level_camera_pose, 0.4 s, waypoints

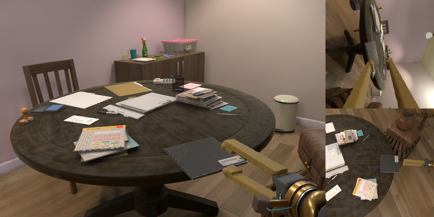R 171 353 587, -31 17 94, -5 -99 16, 50. Camera 1131, -1 33 94, 100 3 0
R543588397469517594495401516050

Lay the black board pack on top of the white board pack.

R542603399469504595499400503050
